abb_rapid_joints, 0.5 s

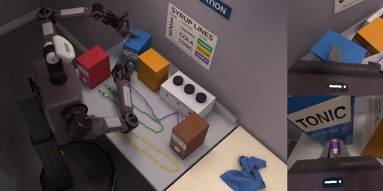R joints 54 -4 -82 77 -18 -45 -96, 504 291 57, 56 58 -59, 60 -78 -20, 26. L joints 104 89 -99 109 -44 3 -91, 578 372 221, 71 -29 -64, -38 -92 0, 0. Torso joints 698. Base. Camera 20 -1035 1704, 24 53 -81, 93 -38 2
T_ROB_R: MoveAbsJ [53.5,-4.5,-81.6,77.2,-17.9,-45.5,-95.9], vmax, fine, tool0;
T_ROB_R: g_MoveTo 26.0;
T_ROB_L: MoveAbsJ [103.6,88.8,-98.6,108.6,-44.0,3.0,-90.6], vmax, fine, tool0;
T_ROB_L: g_MoveTo 0.0;
Set_torso [697.5];
Set_base [0.0,0.0,0.0];

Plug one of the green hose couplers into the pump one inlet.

T_ROB_R: MoveAbsJ [53.4,-1.9,-79.8,82.9,-20.6,-48.3,-94.6], vmax, fine, tool0;
T_ROB_R: g_MoveTo 40.4;
T_ROB_L: MoveAbsJ [105.7,88.1,-95.4,108.2,-49.2,4.0,-89.2], vmax, fine, tool0;
T_ROB_L: g_MoveTo 0.5;
Set_base [0.1,0.1,0.0];
